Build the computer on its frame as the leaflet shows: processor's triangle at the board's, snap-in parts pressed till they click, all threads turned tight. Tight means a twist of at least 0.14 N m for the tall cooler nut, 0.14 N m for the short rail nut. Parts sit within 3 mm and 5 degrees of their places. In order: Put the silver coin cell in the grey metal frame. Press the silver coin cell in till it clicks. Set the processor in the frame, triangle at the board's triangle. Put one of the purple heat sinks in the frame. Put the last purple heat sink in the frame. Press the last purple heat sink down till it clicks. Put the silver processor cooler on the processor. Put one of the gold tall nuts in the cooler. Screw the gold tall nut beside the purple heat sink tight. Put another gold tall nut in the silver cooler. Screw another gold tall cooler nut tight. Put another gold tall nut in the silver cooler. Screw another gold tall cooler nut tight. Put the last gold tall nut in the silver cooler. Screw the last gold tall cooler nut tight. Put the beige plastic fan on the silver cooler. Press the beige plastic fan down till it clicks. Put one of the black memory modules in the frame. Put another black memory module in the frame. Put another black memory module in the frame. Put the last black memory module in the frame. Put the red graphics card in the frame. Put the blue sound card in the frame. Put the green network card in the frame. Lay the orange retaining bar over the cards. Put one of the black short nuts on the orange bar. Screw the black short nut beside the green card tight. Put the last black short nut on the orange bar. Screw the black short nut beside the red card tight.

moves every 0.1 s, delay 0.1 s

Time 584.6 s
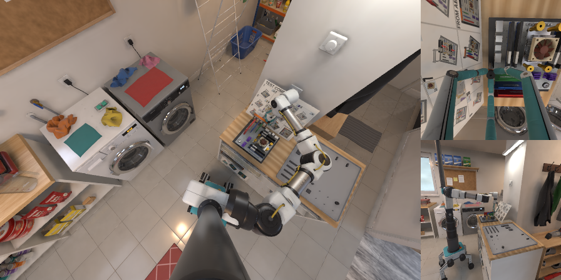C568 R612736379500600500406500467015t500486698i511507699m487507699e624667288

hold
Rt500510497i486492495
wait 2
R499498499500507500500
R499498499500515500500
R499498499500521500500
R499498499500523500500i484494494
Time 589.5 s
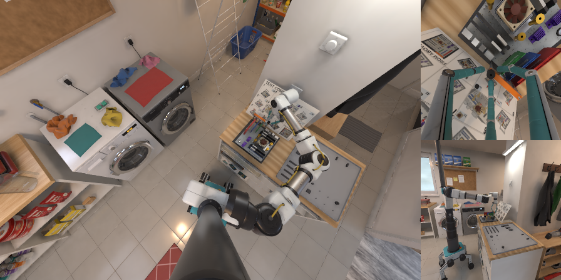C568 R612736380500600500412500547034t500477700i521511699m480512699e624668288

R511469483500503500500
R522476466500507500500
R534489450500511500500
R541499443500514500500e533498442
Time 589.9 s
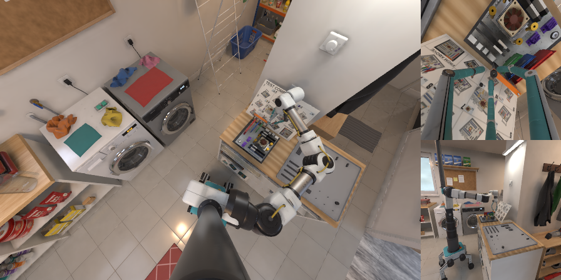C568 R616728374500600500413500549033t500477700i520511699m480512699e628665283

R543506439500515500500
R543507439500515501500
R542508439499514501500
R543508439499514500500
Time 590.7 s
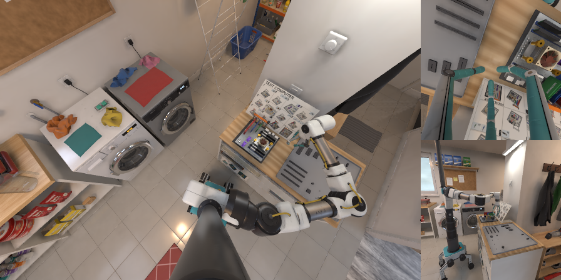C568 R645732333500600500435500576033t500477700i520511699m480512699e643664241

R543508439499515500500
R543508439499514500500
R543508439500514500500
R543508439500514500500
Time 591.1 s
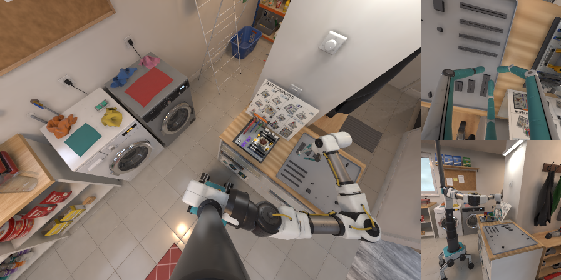C568 R660736312500600500450500586033t500477700i520511699m480512699e644660221

R543508439500514500500
R543508439500514500500
R543508439500514500500
R543508439500515500500
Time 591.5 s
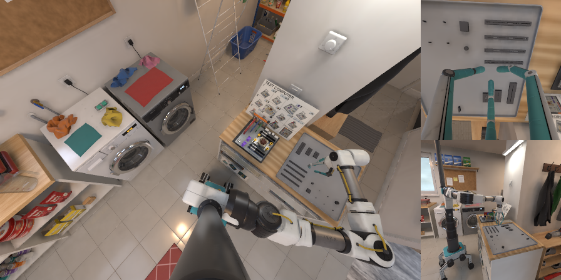C568 R675739291500600501465499594033t500477700i520511699m480512699e641655205

R543508439499515500500
R543508439499515499500
R543508439500514499500
R543508439500514499500
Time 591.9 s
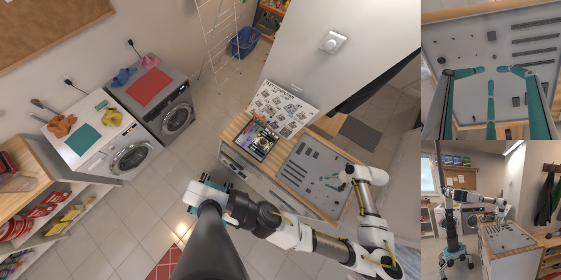C568 R691743270499600500483500598033t500477700i520511699m480512699e638650196

R542509439500515500500e498500493
R540511442500515500500e500505499
R535514451500512499500
R527519461500508499500
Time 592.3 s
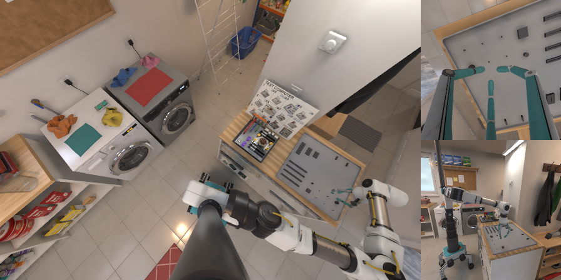C568 R706747249499600501501499600033t500477700i520511699m480512699e636648192

R515522476499504499500
R506523489
R500515497
R498507499
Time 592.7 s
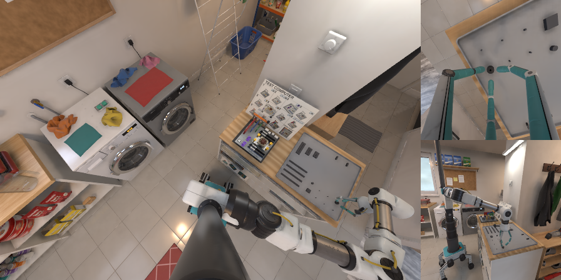C568 R713754239499600500508500600033t500477700i520511699m480512699e636650194

hold
hold
hold
hold
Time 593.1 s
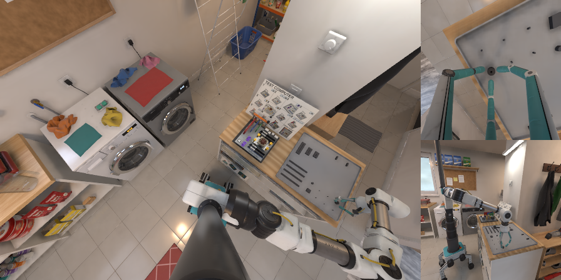C568 R713756238500600500508500600033t500477700i520511699m480512699e637651195

hold
R498503500
R498508500
R497512500
R498511500
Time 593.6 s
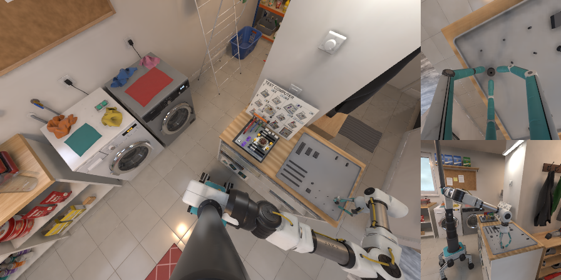C568 R713758238500600500508500600033t500477700i520511699m480512699e637651195

R498506499
hold
hold
Rt500503500i498499500m502498500
Rt500505500i496498500m504497500
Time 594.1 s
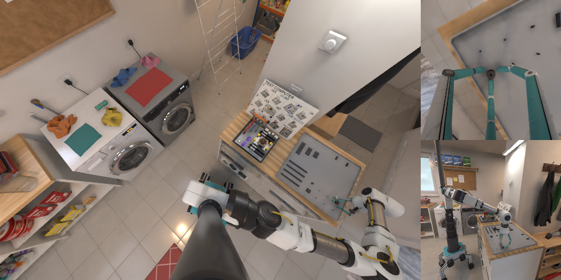C568 R713761238500600500508500600033t500477700i520511699m480512699e637652196

Rt500505500
Rt500505500i496498500m504498500
Rt500505500i497498500m504498500
Rt500505500i497498500m504498500
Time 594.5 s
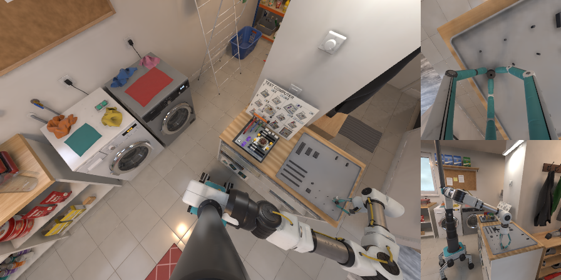C568 R713761238500600500508500600022t500483700i516509699m484509699e637652196

Rt500501500i496498500m504497500
Rt500504499i496498499m504497499
Rt500509496i490494496m511494495
Rt500514494i484491493m517491492
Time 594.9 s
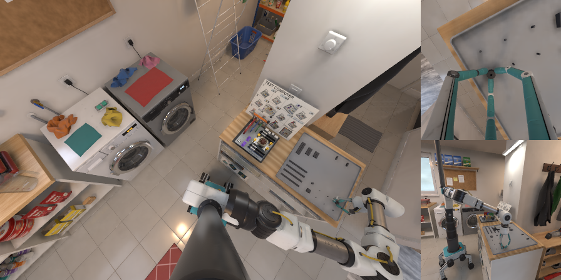C568 R713761238500600500508500600018t500485700i514508700m486508700e637652196

Rt500514495i484490493m518490492
Rt500512496i484491493m517489493
hold
hold
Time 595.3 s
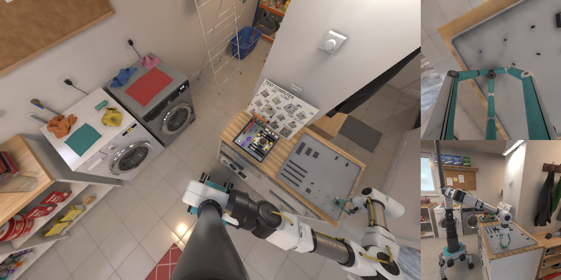C568 R713761238500600500508500600015t500488698i513507699m487508699e637652196

R498485500i484492494
R496473503
R486464515500494500500
R474466530500486500500
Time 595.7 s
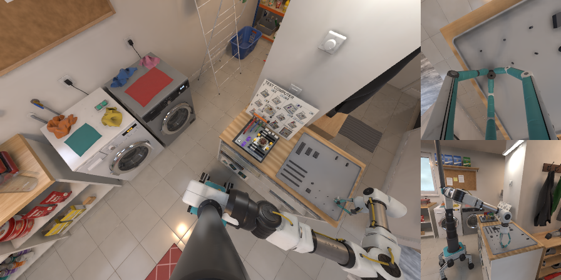C568 R713757238500600500508500600015t500488698i513507699m487508699e636651195

R463473545500478500500
R456480554500472500500
R452485558500470500500
R451487560500469500500
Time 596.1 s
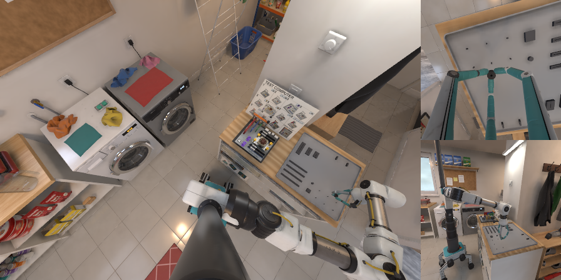C568 R703748252500600500485500599015t500488698i513507699m487508699e636648192

R451489559500470500500
R451489560500470500500
R452489559500470501500i483493494
R452488560500470501500
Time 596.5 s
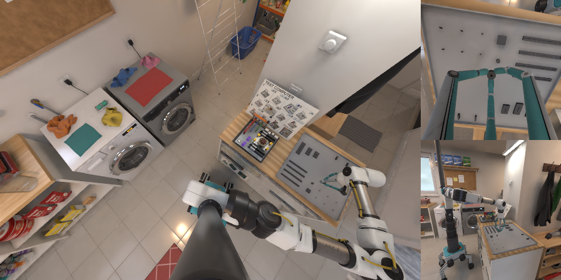C568 R686744273501600500450501587015t500488698i513507699m487508699e638650197

R451488560501470501500
R451488560501470500500e510514535
R451488559501470500500
R452488559500470500500
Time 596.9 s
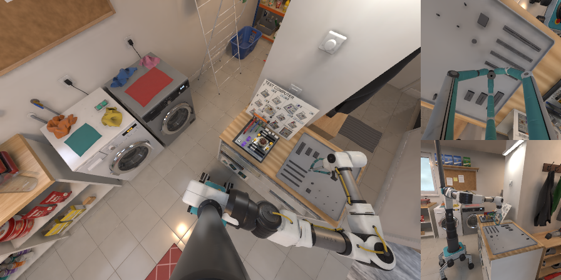C568 R670741294500600500422500563015t500488698i512508699m486507699e641656207

R452489559500470500500
R451489559500470500500
R451489559500470500500i485491494
R451488559500470500500e498512558
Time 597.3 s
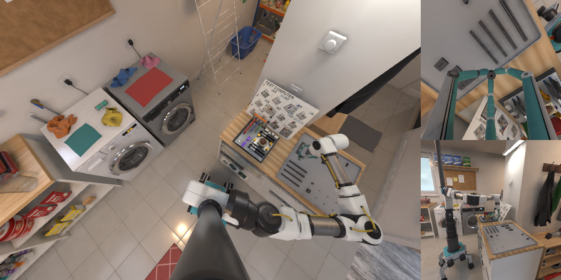C568 R654737315500600500405500531015t500488698i512508699m486507699e644661224

R452488560500470500500e495509560
R452488559501470500500e492506560
R451489559501470500500e488506562
R451489559501470500500e484505563
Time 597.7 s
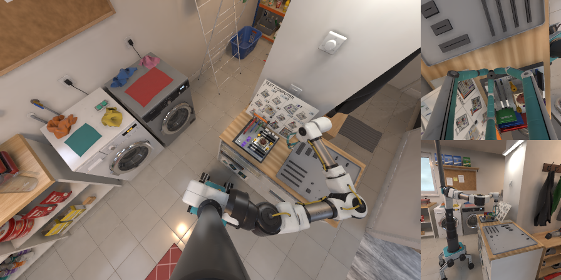C568 R638734336500600500400500494015t500488698i512508699m487507699e643665245

R451489559500470499500e480502563
R452488559501470499500
R451488559501470499500t500511497i484492494m519490493
R452488559501470500500
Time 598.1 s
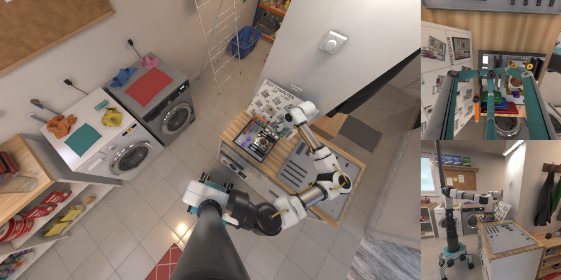C568 R621730357500600500409500459015t500488698i512508699m487507699e636666267

R451488559501470500500
R452488559501470500500
R452490558501469499500
R454492555501469499500
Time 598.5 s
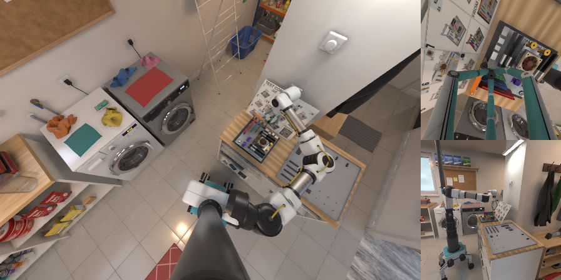C568 R605727379500600500430500429015t500487699i512508699m487508699e624664289

R459499548501474499500
R467506539501481499500
R479515524501489499500e472501522
R490519511
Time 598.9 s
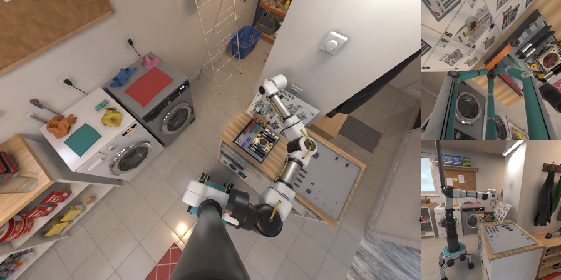C568 R592726396500600500456500410015t500487699i512508699m487508699e608662306

R498515502501499500500
hold
hold
hold
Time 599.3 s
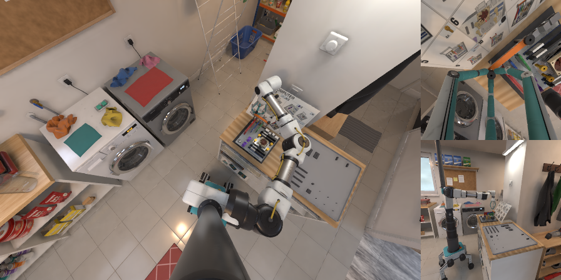C568 R590732399500600500460500408015t500487699i512508699m487508699e605663308

hold
R498500499
R498502499m519490492
R499503499
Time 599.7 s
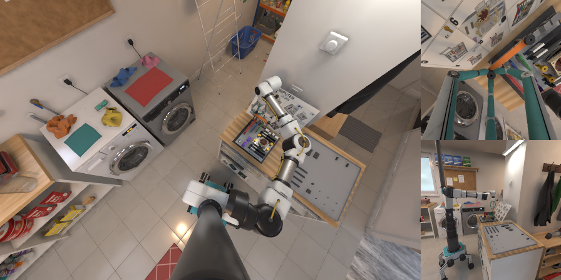C568 R590732399500600501460501408015t500487699i512508699m487508699e605664308

R499503499
R499503499
R498502499
R498502499
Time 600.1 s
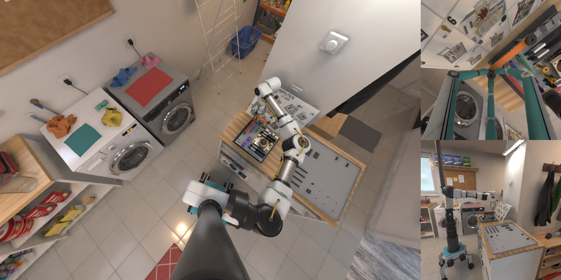C568 R590734399500600501460501408015t500487699i512508699m487508699e605664308

R498502499
R499502498
R499503498
R498503498
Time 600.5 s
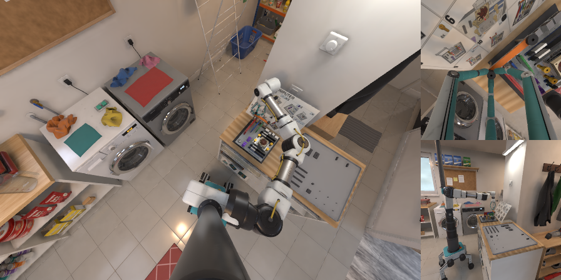C568 R590735399500600501460501408015t500487699i512507699m487508699e605665307

R498502498
hold
hold
R498499498499523500500t499513495i482493493m520489491
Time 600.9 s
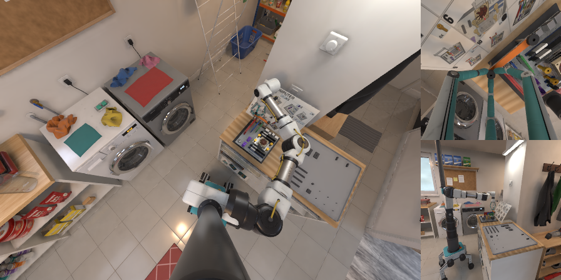C568 R590736399500600501460501408015t500487699i513507699m487507699e605666307

R498499498499546500500
R498498498500563500500e497504502
R498498498500568500500
R498498498500569500500
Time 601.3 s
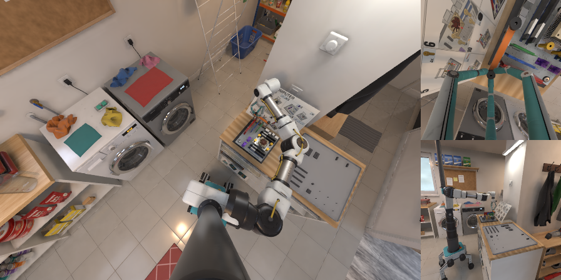C568 R590736399500600500420500441015t500487699i513507698m487507699e604667307

R498498498500569500500
R498498498500569500500e497505501
R498498498501569500500
R498498499501569500500
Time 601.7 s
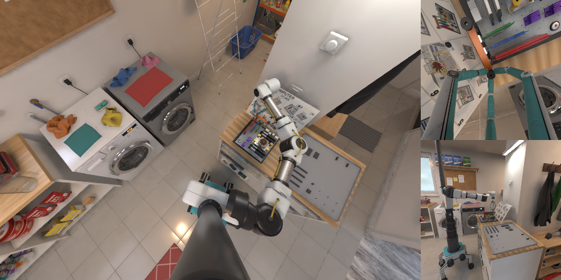C568 R590736399500600500402500520015t500487699i512507698m487507699e604669307

R498498499500569500500
R498498499500569501500
R498498499500569500500e495506502
R498498499500569500500
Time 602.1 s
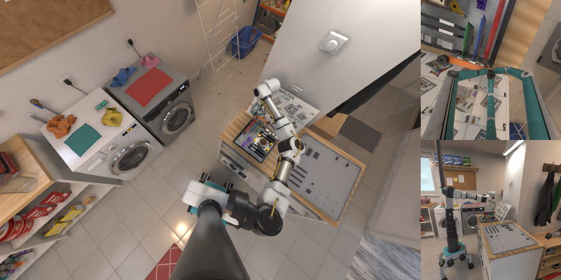C568 R590736399500600500449500586015t500487699i513507698m487508699e603672307

R499498499500569500500
R499498499500569500500
R499498499501569500500t499512496i481494493m519487491e496507501
R499498499501569500500
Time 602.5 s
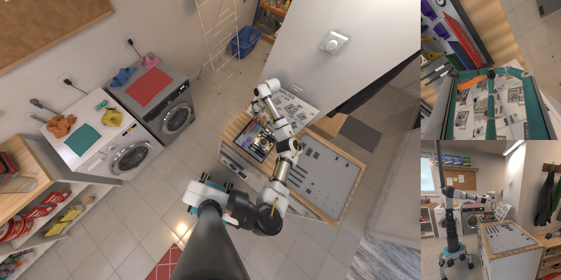C568 R590735399500600500529500596015t500487699i513507699m488508699e601674308

R499498499500569500500
R499498499500569500500
R500498499500569500500
R500498498500569500500e493508502
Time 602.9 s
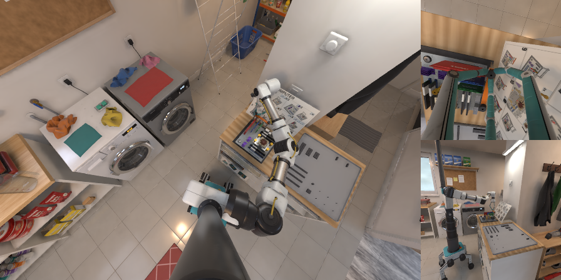C568 R590736399500600500591500542015t500487699i513507699m487507699e600678308

R499498498500569500500t500510497i486495495m515491494
R499498498500569500500t500503499i495498498m505497498
R499498498500561499500t500499500i500501500m499500500
R499498498500522499500i500501500m499501500
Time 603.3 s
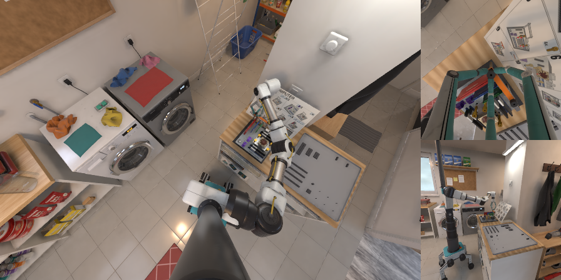C568 R590736399499600500592501461017t500486699i514506699m487507699e597681308

R499498498500478499500t500499500i501502500m498501500e503494501
R499498499500446500500t500499500i501502500m498501500
R499498499500435500500t500495500i504503500m496502500
R499499499500432500500t500494499i503502500m496502500e508487500
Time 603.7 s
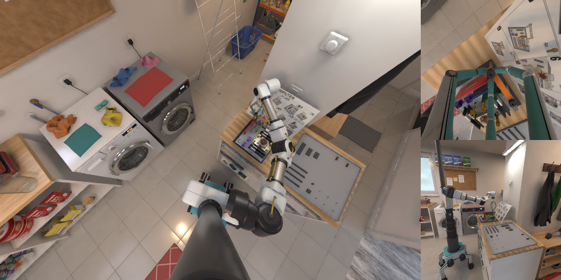C568 R590735399500600500599500484023t500483699i516509699m485509699e597681308

R498499499500432500500t500496500i502502500
R499498499500431500500
R498499499500431500500
R499499499500431500500
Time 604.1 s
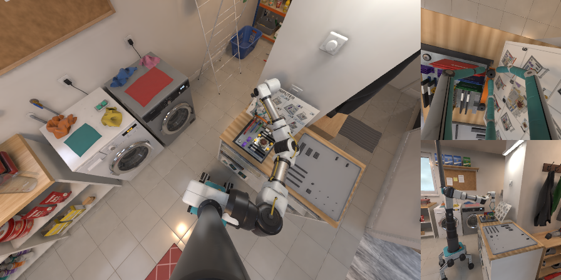C568 R590735399500600500578500562031t500478699i519511699m481511699e600677308

R499499499500431500500e505488501
R498499499500431500500
R498498499500431499500i501500500
R498498500500432499500
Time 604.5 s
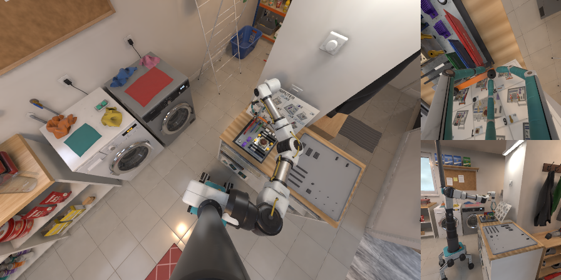C568 R590735399500600500507500600031t500478699i519511699m481511699e602674307

R498498499500432500500
R499498499500431500500e503489501
R499498499500431500500
R499499499500431499500
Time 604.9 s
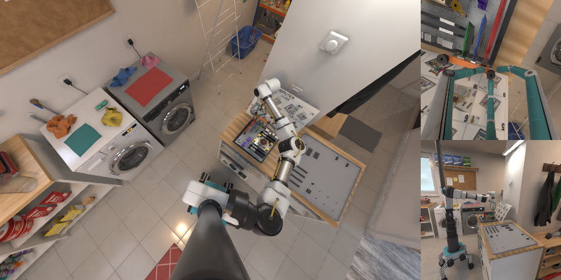C568 R590735399500600500431500572031t500478699i520511699m481511699e603671307

R498499499500431499500
R498499499500431499500
R498498499500431500500
R499499499499432500500e499492502
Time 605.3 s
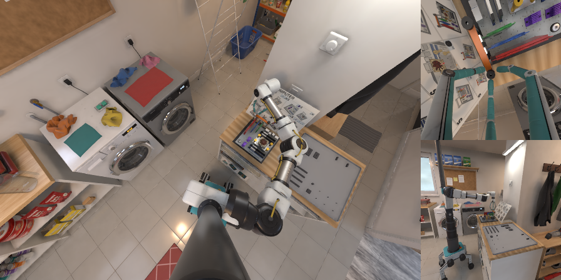C568 R590735399500600500400500497031t500478699i520511699m481511699e604669307

R499499499499432500500
R499498500500431499500
R498498499500431500500t500502500i498499500m501499500
R498498499500431500500t500504500i496498500m503498500
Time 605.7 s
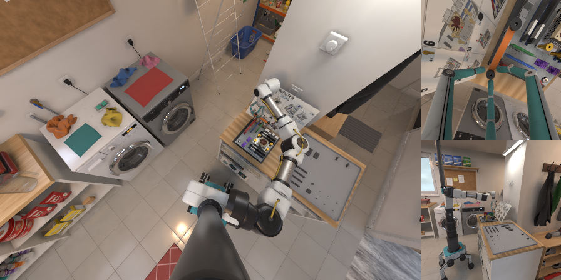C568 R590736399500600500435500424031t500478699i520511699m481511699e604666307

R499499499500435500500t500504500e501493500
R498499499500454500500t500504500i497498500m503499500
Rt500504500i497498500m503499500
Rt500505500i497498500m503498500
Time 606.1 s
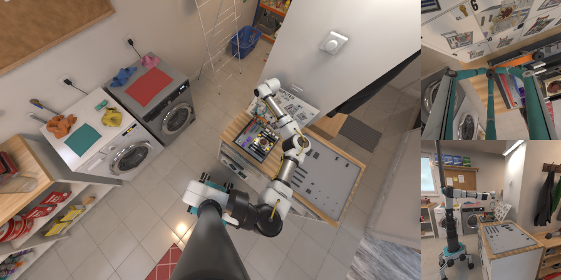C568 R590735399500600500498500400022t500483699i515509699m485509699e605664307

Rt500499500i497498501m503498501
R499499499i496498501m503498501
R499499499501504500500t500506498i496498498m504498498
R499499500501523500500t500512497i489494495m511494495
R498499500500545500500t500513496i487493494m513493494
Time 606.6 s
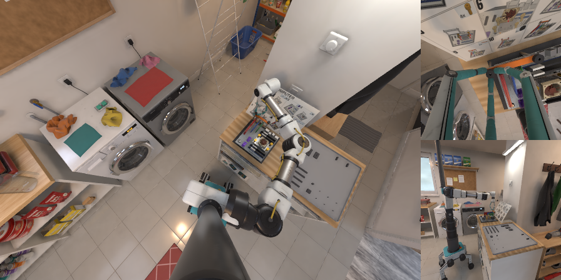C568 R590735399500600500500500400018t500483699i513507700m487508700e605664307

R498498500500561500500m512491495
R498498500500567500500m511491495
R498498499500568500500i486491495m512490495e497504501
R498498499500569500500t500512496i484490493m514489494
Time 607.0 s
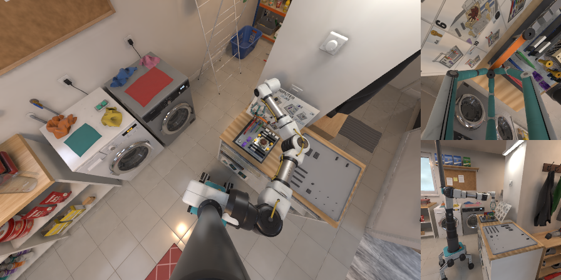C568 R590735399500600500441500419016t500486699i512508699m488508699e605666307

R498498499500569500500t500514495i483490492m516488493
R498499499500569500500t500515495i482489492
R499498499500569500500e496505502
R498498499500569500500
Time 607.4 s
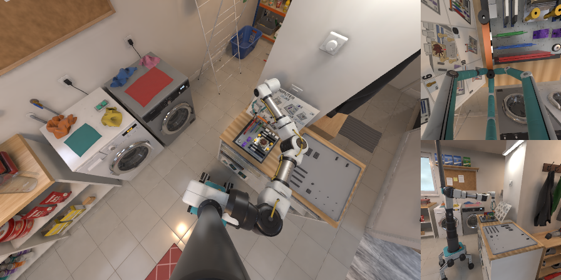C568 R590736399500600500401500489015t500486699i511507699m488508699e604668307

R499498499500569500500
R499498499500569500500
R499498499500569500500e496506501
R498498499500569500500
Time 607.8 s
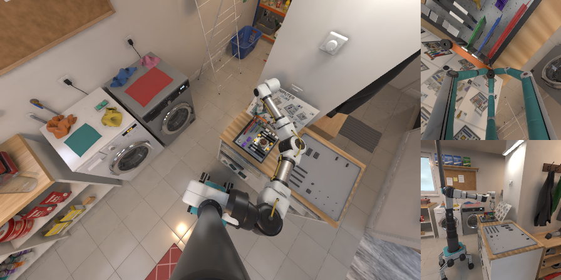C568 R590736399500600500425500566015t500486699i511508699m488508699e603671308

R498498499500569500500
R498498499500569500500
R498498499500568500500e494507501
R498498499501568500500
